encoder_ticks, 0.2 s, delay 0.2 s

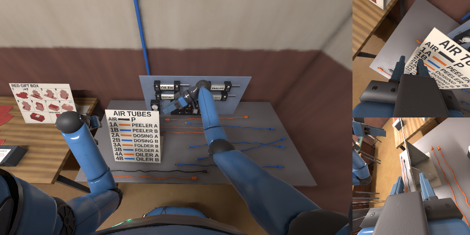R joints -11 42 67 60 -103 -45, 603 79 1082, -22 82 -53, 90 -5 -44, 42. L joints 28 11 133 2 -111 -2, 476 418 1086, 50 23 -83, 42 -91 0, 32. Torso joints 718. Base. Camera 106 3 1638, 62 3 -78, 4 -100 0
1922,2522,2808,2733,878,1539,42,2366,2178,3567,2069,782,2028,32,718,0,0,2048

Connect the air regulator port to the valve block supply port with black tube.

1900,2566,2710,2741,892,1481,45,2364,2172,3562,2055,788,2038,32,718,0,0,2048
